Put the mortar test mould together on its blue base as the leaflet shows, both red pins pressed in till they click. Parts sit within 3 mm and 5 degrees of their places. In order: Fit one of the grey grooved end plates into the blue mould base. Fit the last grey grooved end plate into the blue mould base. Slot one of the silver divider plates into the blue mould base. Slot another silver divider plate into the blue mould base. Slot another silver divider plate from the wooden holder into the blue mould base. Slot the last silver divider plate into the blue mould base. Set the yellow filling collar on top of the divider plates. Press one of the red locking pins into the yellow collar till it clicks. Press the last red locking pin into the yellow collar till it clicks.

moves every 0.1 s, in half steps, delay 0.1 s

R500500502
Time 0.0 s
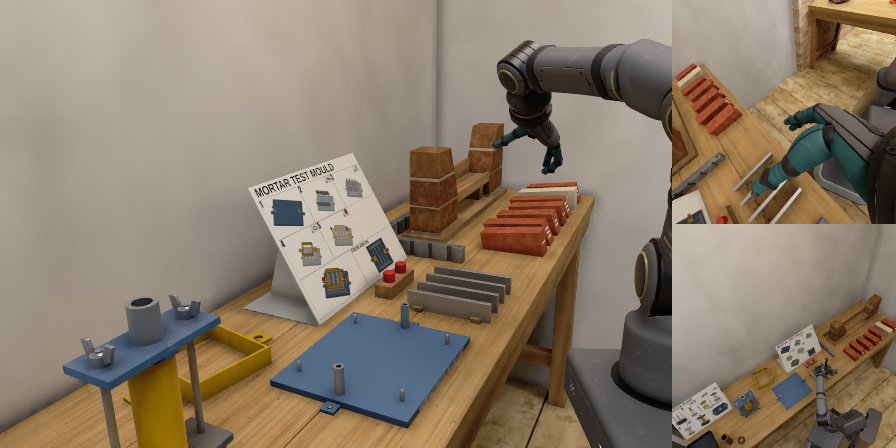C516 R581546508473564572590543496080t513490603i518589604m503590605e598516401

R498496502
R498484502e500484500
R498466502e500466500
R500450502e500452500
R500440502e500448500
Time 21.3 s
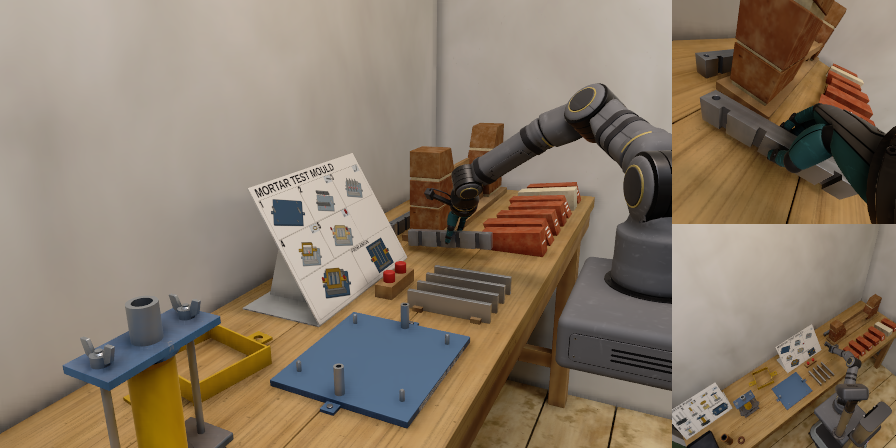C516 R567615598473595514547501588018t514526604i520557605m504557604e619530521

R499466496502498500500
R494442489502494500500
R482418468502486500500
R469412444502478500500
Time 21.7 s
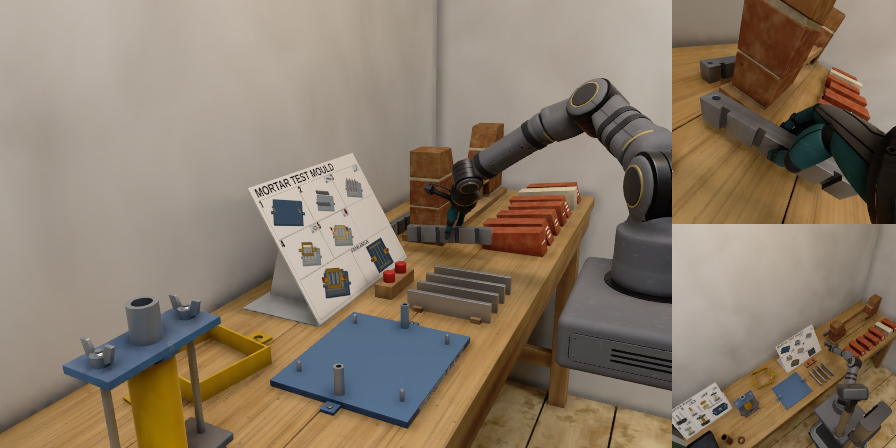C516 R566610597472595514545500589018t514527604i520557605m504557604e619528520

R455420421502470502500
R444436406502464502500e515442466
R440452397500462502500
R437464394500460502500
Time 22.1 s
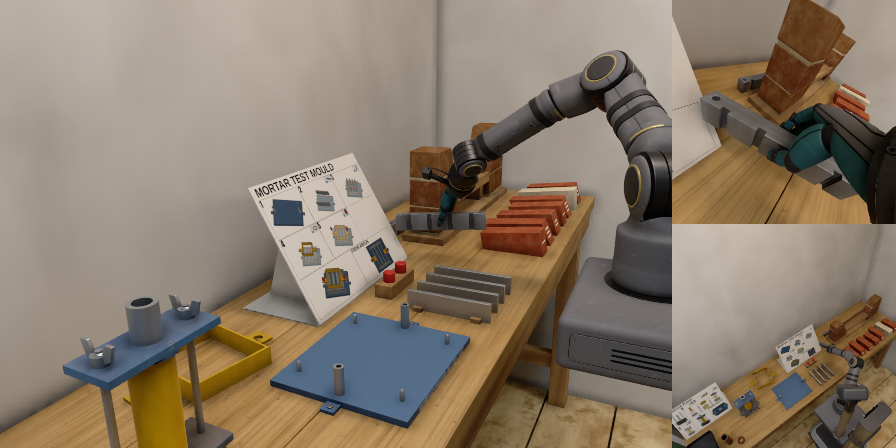C516 R557598583469595510528499596018t514527604i520557605m504557604e622516514

R437470394500460502500
R435476392502462502500
R435480392502462502500e492478482
R435484392500462502500e490484488
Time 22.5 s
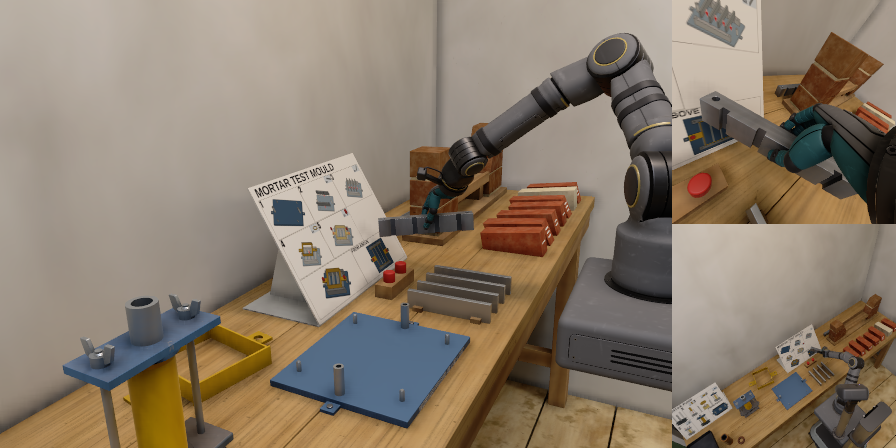C516 R545594564467594503504499600018t514527604i520557605m504557604e622509509

R437486394500462502500e488488489
R435486392500464502500e480490490
R435488392500464502500e477492491
R435488392500464502500e473496492
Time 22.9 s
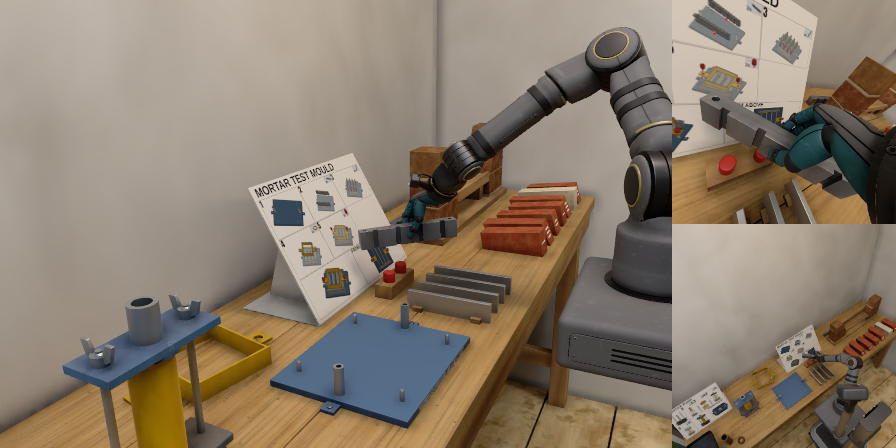C516 R533593544467594495481499598018t514527604i520557605m504557604e620506507

R437490394500464502500e470500496
R437492394500464502500e466504497
R437494394499464504500e463508500
R437496394499464504500e459512501
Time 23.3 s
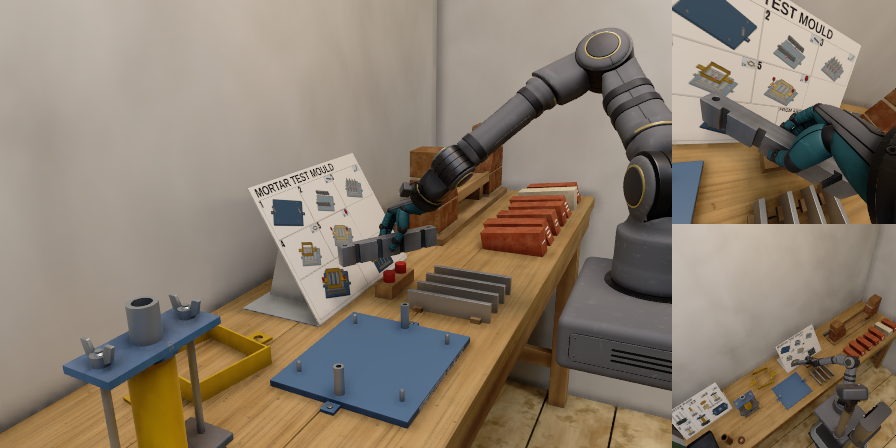C516 R521593525468594488460498592018t514527604i520557605m504557604e615506507

R436496396499462504500e457514501
R436498396500462502500e449518499
R436500396500462502500e445522499
R437504394500462502500e441526498
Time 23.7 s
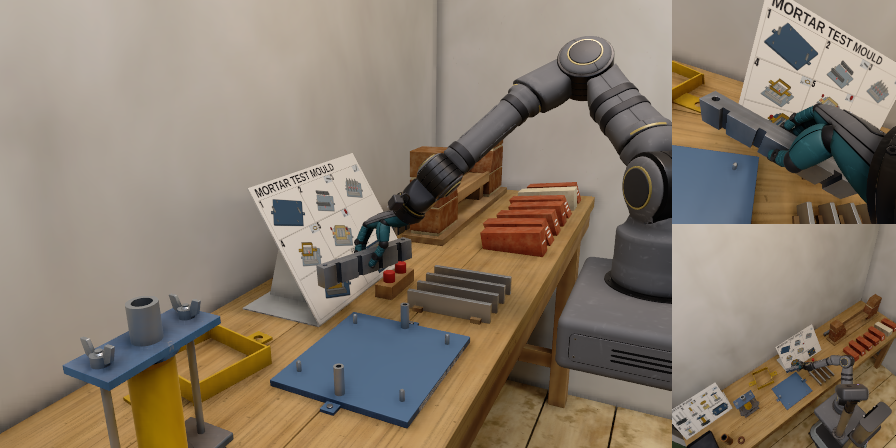C516 R509595506471594480440498580018t514527604i520557605m504557604e607509507

R436510396499460504500e437532497
R438520399497460503500e435538496
R445534411497464503500e435548498
R453546425497468503500e439556499
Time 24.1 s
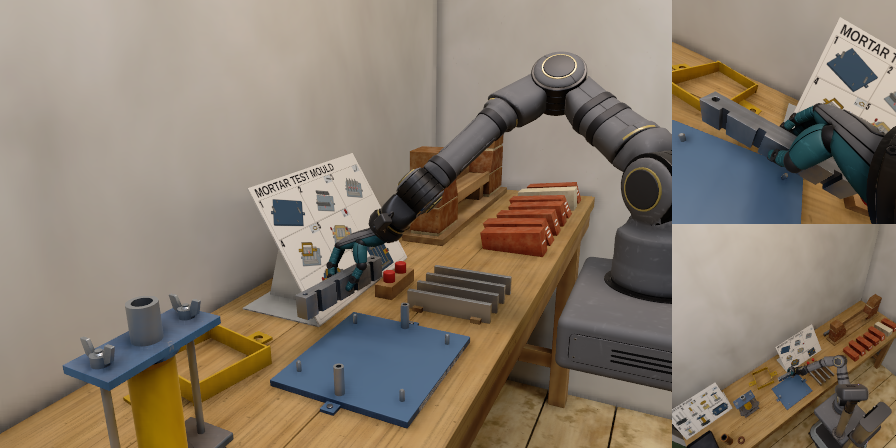C516 R496599487476593473422498563018t514527604i520557605m504557604e595515507

R472548451500478502500e453552500
R487540475500486502500e472542504
R499522494e487524503
Re496508501
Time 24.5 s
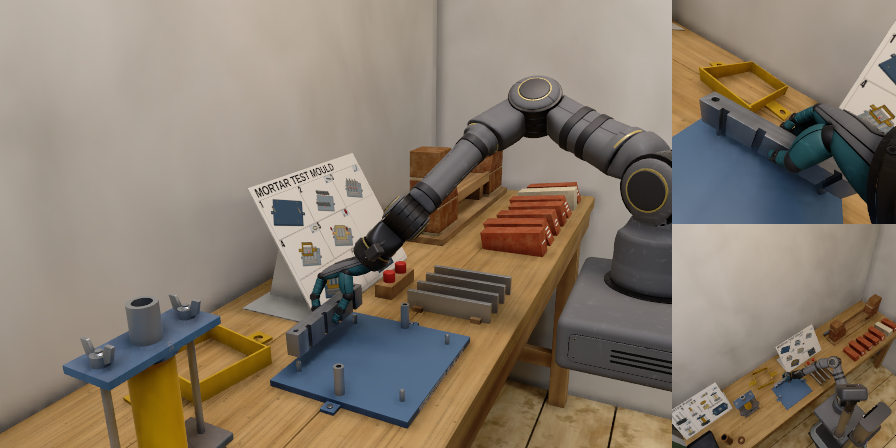C516 R491609478479593469414498552018t514527604i520557605m504557604e586525508

hold
hold
hold
hold
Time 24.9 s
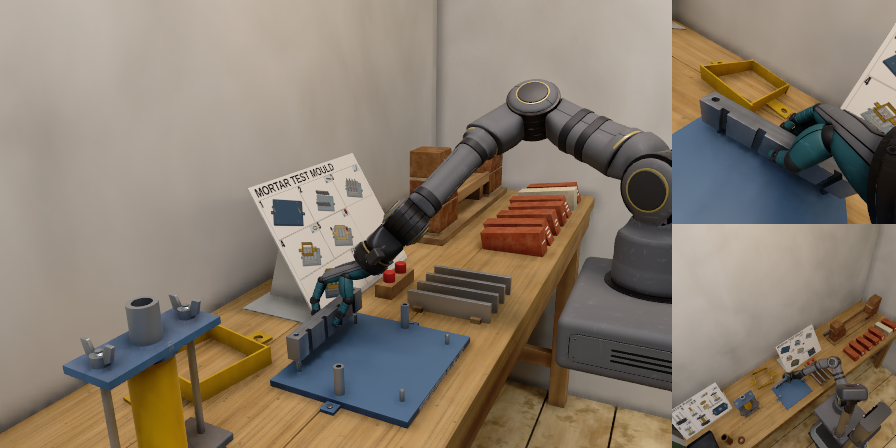C516 R491610478479593469414498551018t514527604i520557605m504557604e586526508

R505488503
R505488505
hold
R503488503
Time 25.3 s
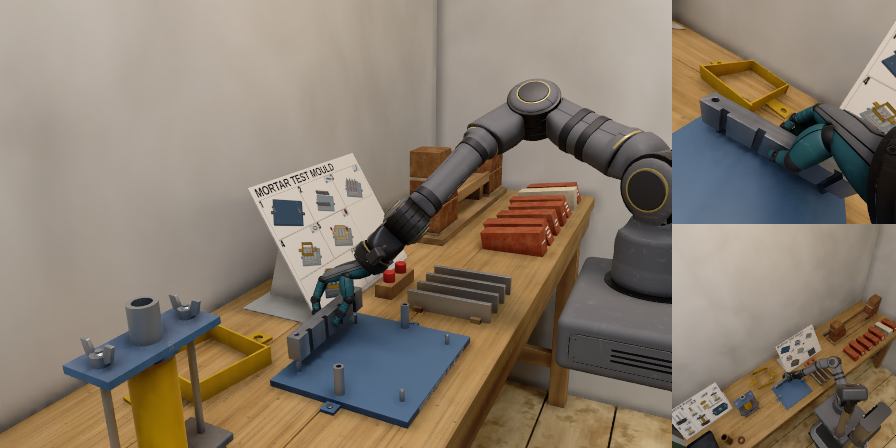C516 R491609478479593469414498551018t514527604i520557605m504557604e586526508

hold
hold
R503492503
R503496503498502502500
R503502503
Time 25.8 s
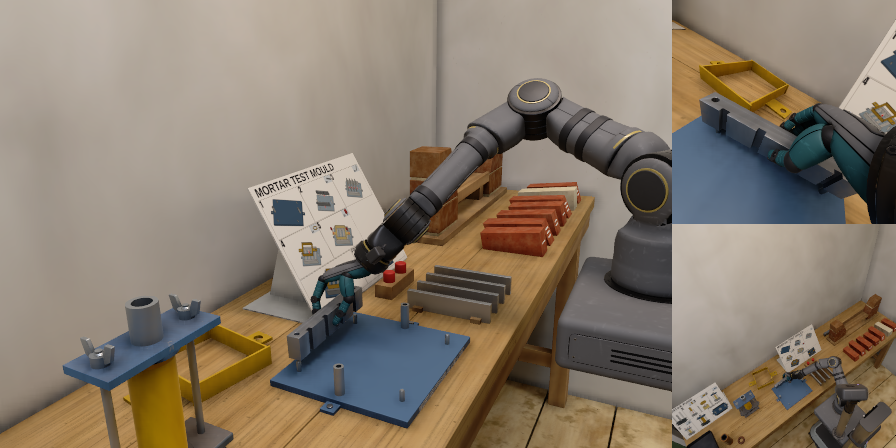C516 R491609478479593469414498551018t514527604i520557605m504557604e586526508

R503502505
R503502505
R503502503500500502500
R504504501
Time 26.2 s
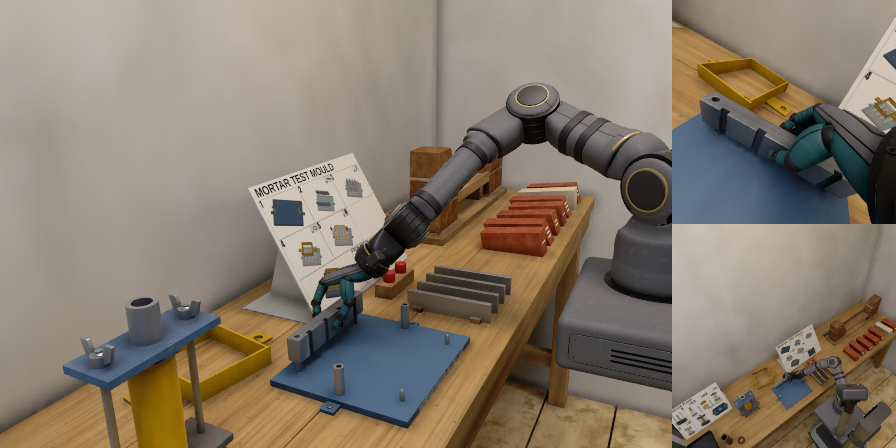C516 R491611479478592469415498552018t514527604i520557605m504557604e586528509

R503504503
R503504503
R504504501
R504502501
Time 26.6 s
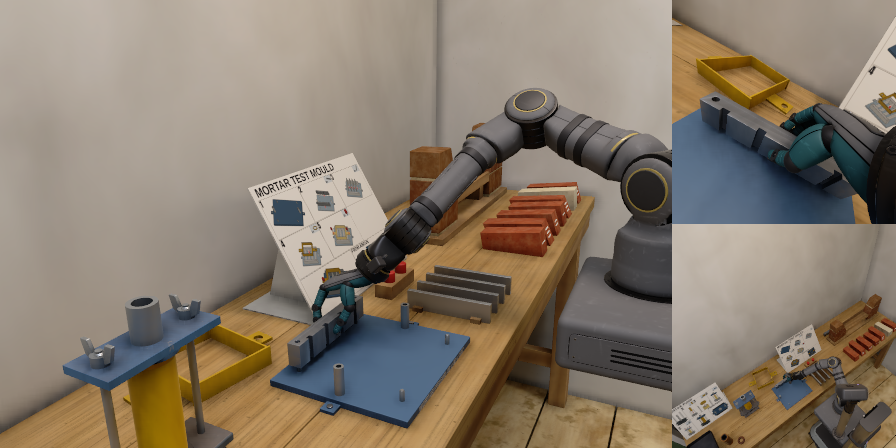C516 R491614479478592468415498552018t514527604i520557605m504557604e586530510

R504502501
R504504501
R502502500
R502498500
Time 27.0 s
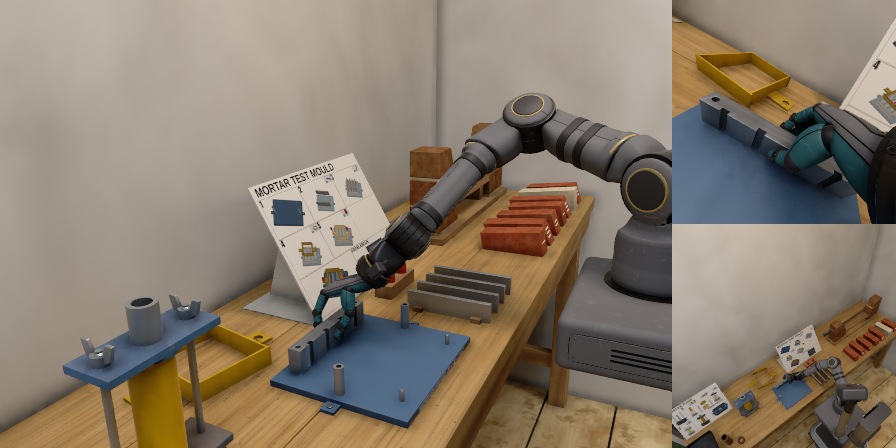C516 R491617479478592468415497552018t514527604i520557605m504557604e585532511

hold
hold
R502500500t505523489i498488496m500489495
Rt501507498i500496499m500496499
Rt500499500i500501500m500501500
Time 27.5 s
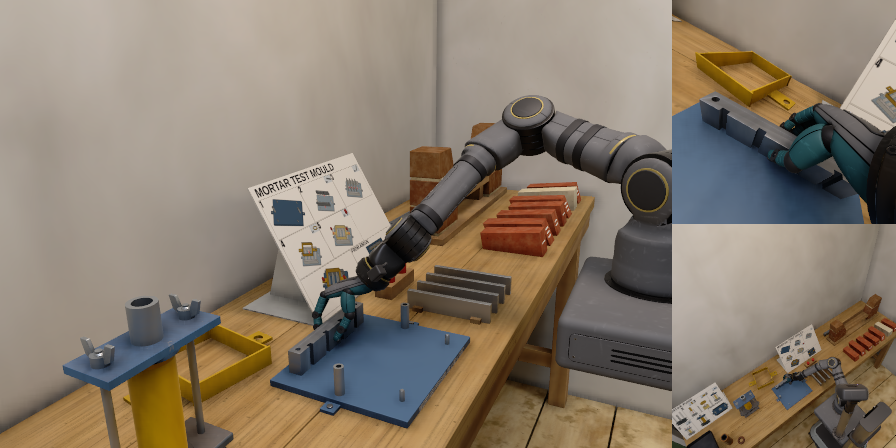C516 R491617479478592468415497552018t514526604i520557605m504557604e585533511

Ri500502500m500501500
Rt500499500i500502500m500502500
R502496500t500498500i500502500m500502500
R502480500t500492500i500506500m500506500
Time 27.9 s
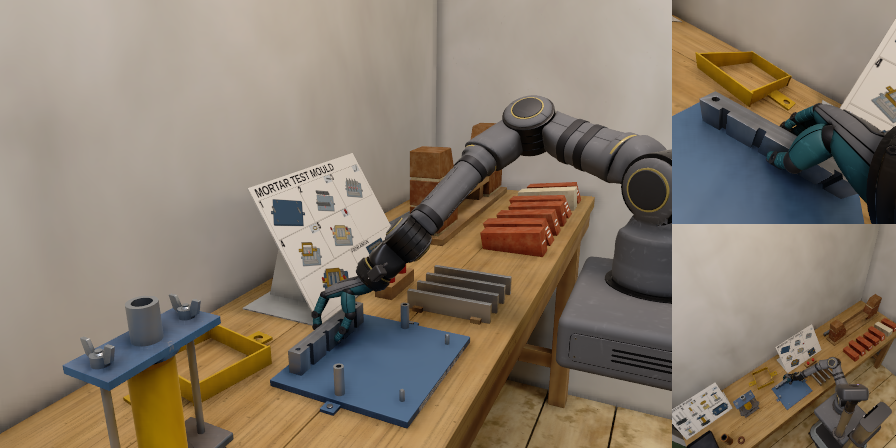C516 R491617479477592468415497552022t514524604i520559605m504559604e585533511

R502458500t499486500i499510500m500512501
R500440502t499488500i498508500m500510501e512444484
R500426502i498504500m500505501
R500410500m500499500
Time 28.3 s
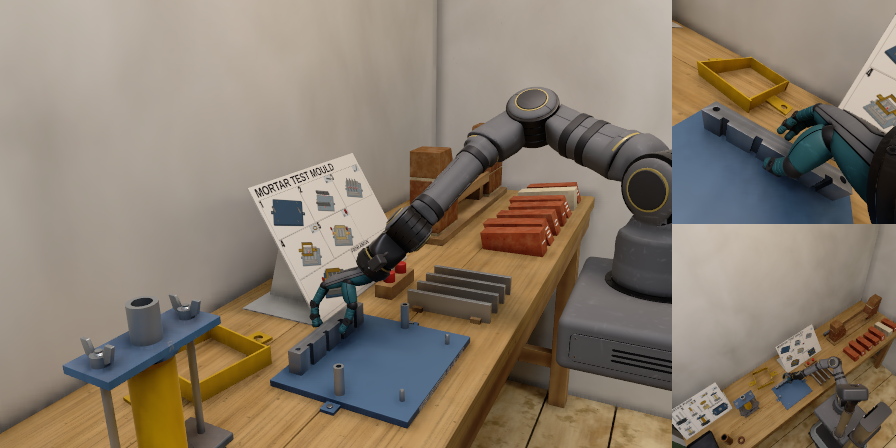C516 R492611479477592468415497552043t513513604i520568605m504569605e586528510

R502394500
R502382500
R502378500500502500500e538428465
R500374500502502500500e540444474
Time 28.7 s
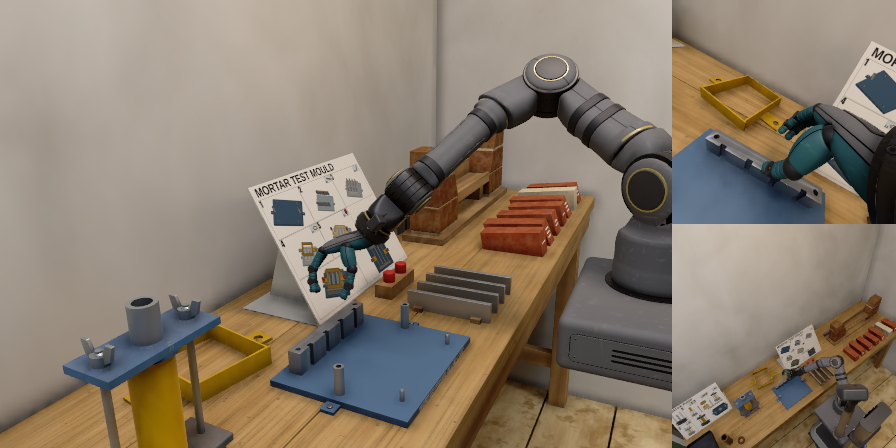C516 R492593479477592469415497552045t513510604i518569605m504569605e591514504

R500374500e541458482
R500372500504500501500e537466488
R500372500506500501500e534472487
R500374500510500502500e528474483
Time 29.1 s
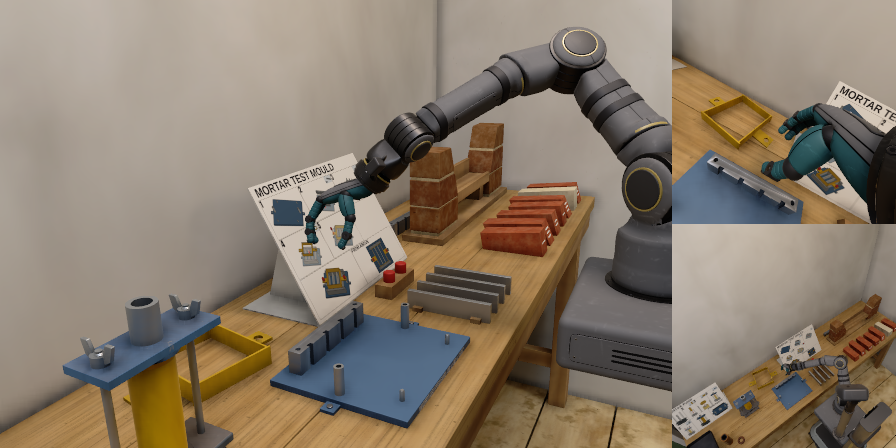C516 R492571479476593470415496553045t513510604i518569605m504568605e598505500

R500376498514502503500e523474478
R501384496523504507500e520466465
R503400497531506509500
R503430497534506511500
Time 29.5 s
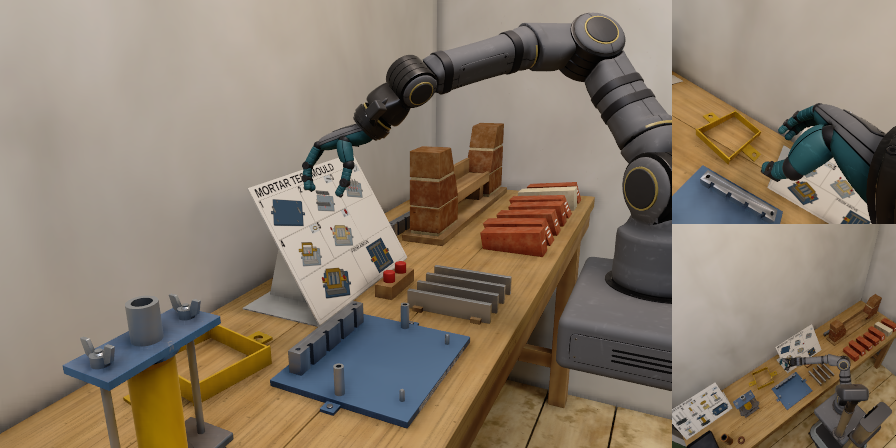C516 R491548479474594479416489553045t513510604i518569605m504568605e603500496

R501460496534506511500
R500484498531504509500
R500494498523504507500
hold
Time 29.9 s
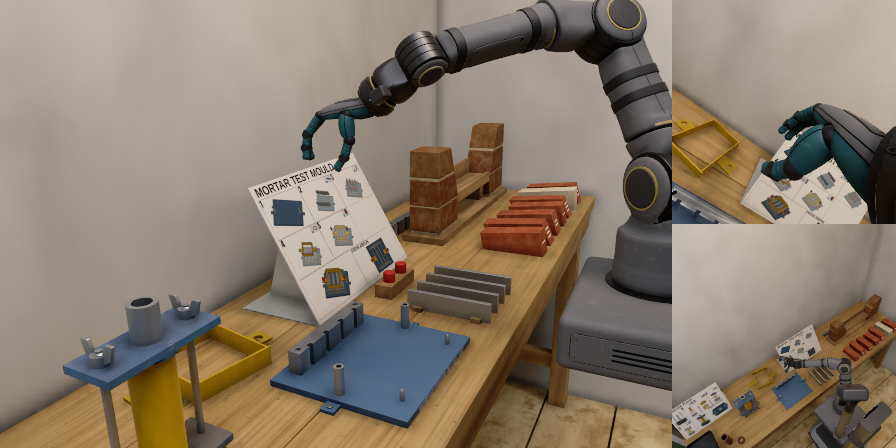C516 R492539478468595500419473552045t513510604i518569605m504568605e605493486

hold
hold
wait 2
R500502502
R498504502
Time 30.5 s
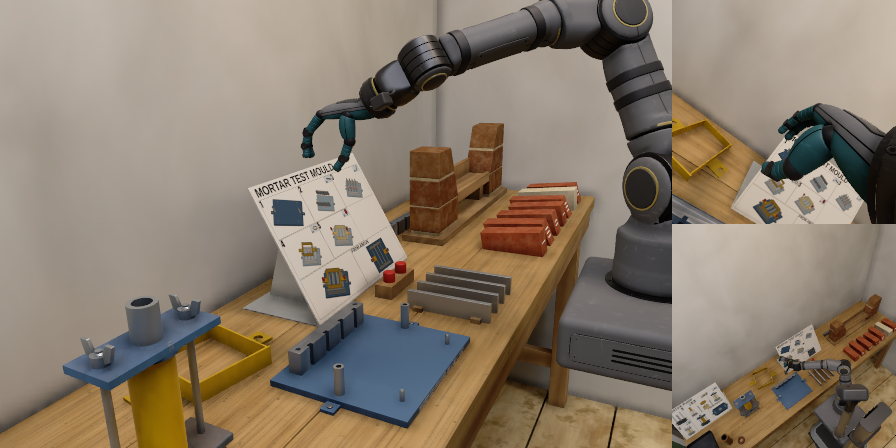C516 R492539478466594505420468552045t513510604i518569605m504568605e605492483

hold
hold
hold
hold
B501497500
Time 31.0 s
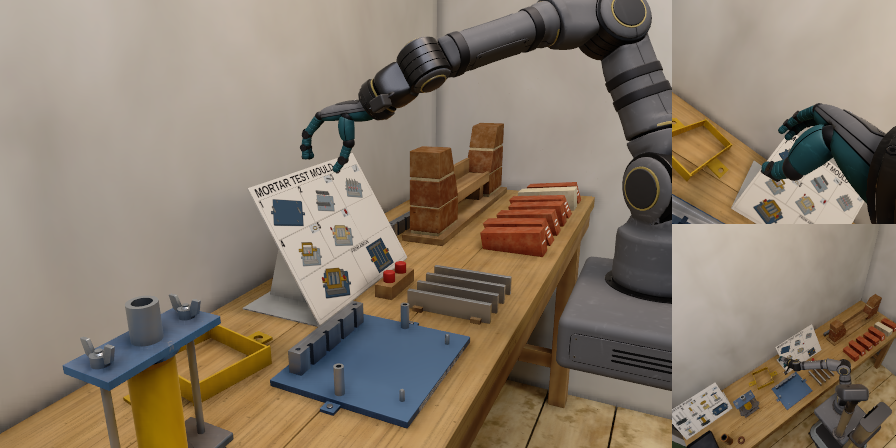C516 R491539478466594505420468552045t513510604i518569605m504568605e605492484

B502491500
B503484500
R503498507500500500500 B504478500
R501498504 B506471500
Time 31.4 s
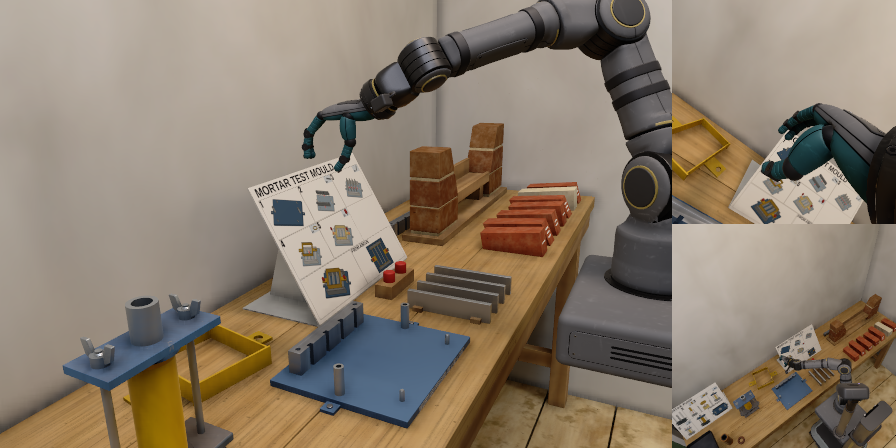C516 R492539482466594505420468552045t513510604i518569605m504568605e606492487

B508465500
B509459500
B509454500
B510448500
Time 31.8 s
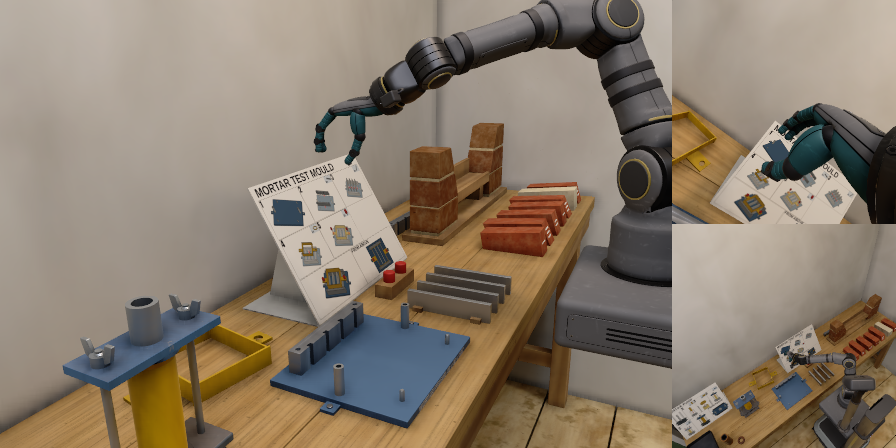C516 R497539496466594505420468551045t513510604i518569605m504568605e611492501

B512444500
B513440500
B513436500
B514433500
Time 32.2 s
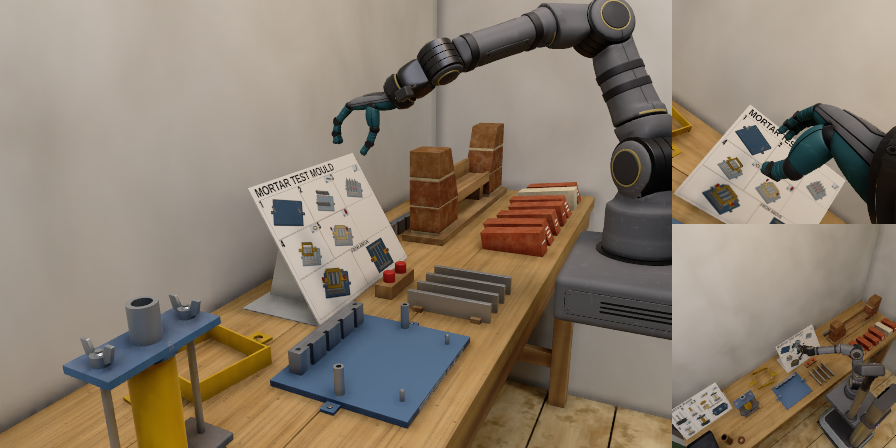C516 R505539519466594505420468551045t513510604i518569605m504568605e618492524

B514431500
B514430500
B515429500
B515428500
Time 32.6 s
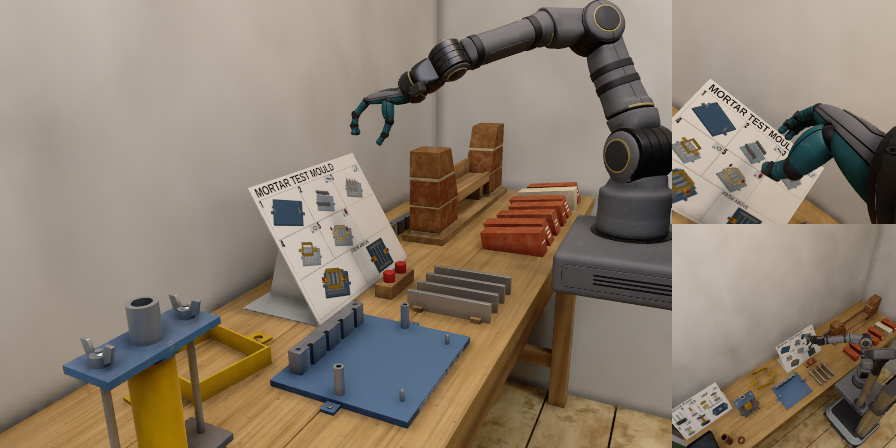C516 R514539548466594505420468551045t513510604i518569605m504568605e628492553

B515429500
B515430501
B514431501
B513434500
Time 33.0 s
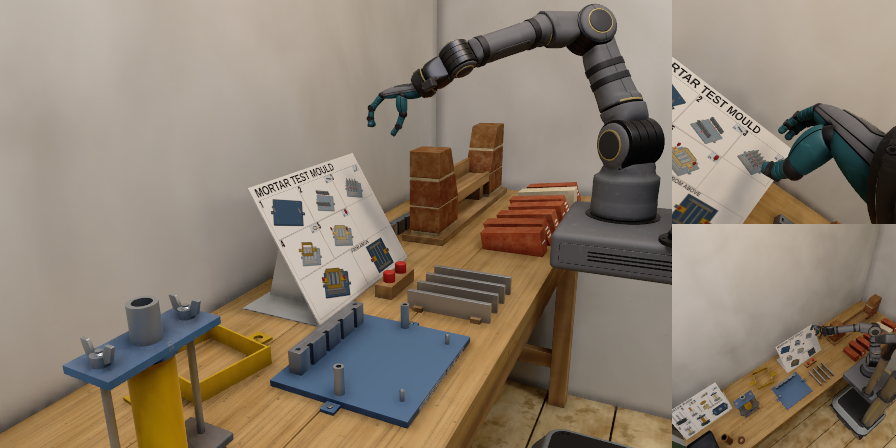C516 R524539578466594505420468551045t513510604i518569605m504568605e638492583

B513437500
B513440500
B512445500
B510450500
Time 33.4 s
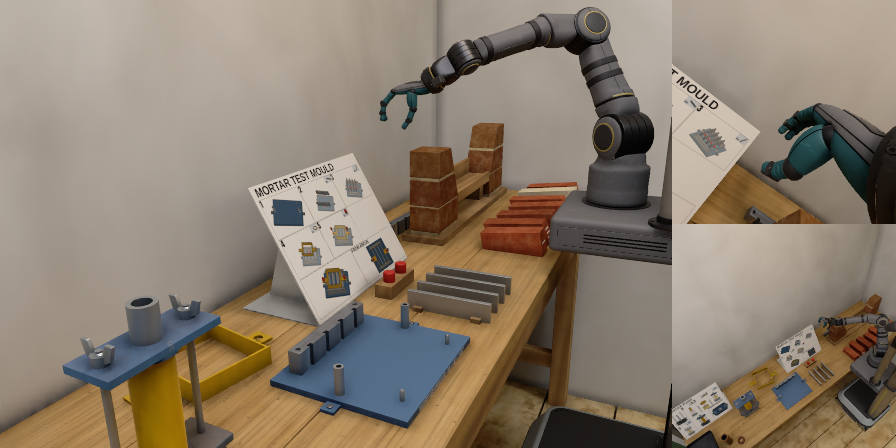C516 R533539604466594505420468551045t513510604i518569605m504568605e647492609

B509454500
B508460500
B507466500
B506472500
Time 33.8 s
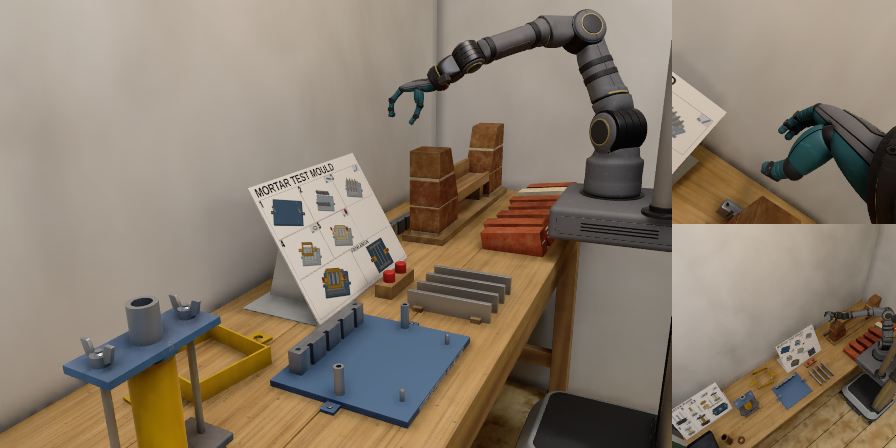C516 R540539624466594505420468551045t513510604i518569605m504568605e653492629

B505478500
B503485500
B501493500
hold
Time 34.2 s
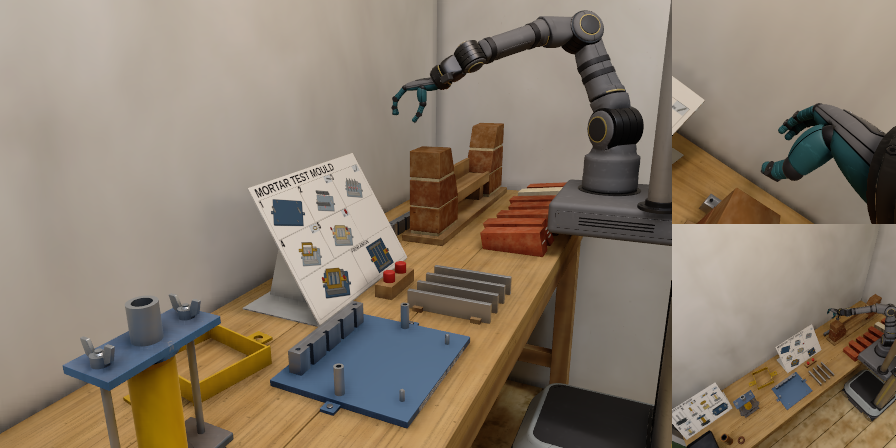C516 R543539634466594505420468551045t513510604i518569605m504568605e656492638

hold
hold
hold
R501492515495496495500
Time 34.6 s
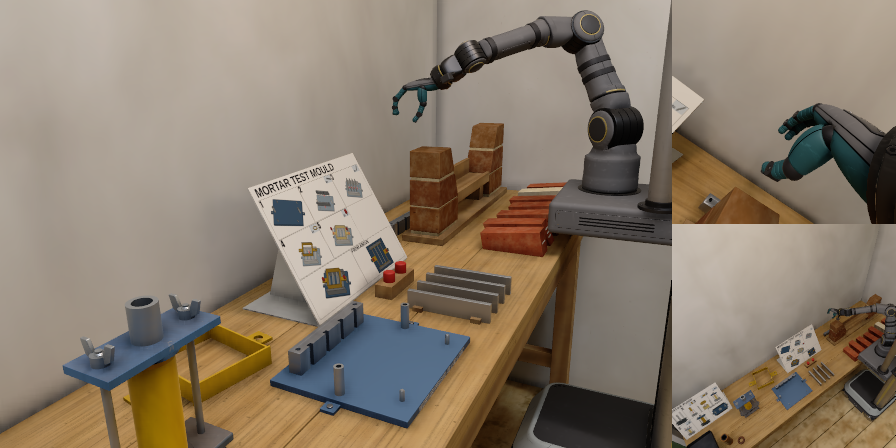C516 R543539633466594505420468551045t513510604i518569605m504568605e657492639

R500488529492494488500
R500488547486490479500
R500494557482488472500
R499504561478488469500
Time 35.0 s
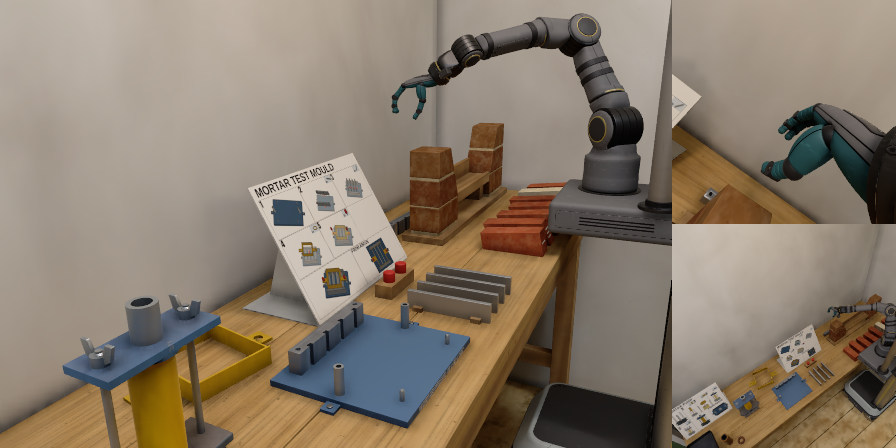C516 R543538637472596500417476550045t513510604i518569605m504568605e656494644

R500512559474488468500
R500524557474488468500
R501534555474486468500
R499552553474488468500
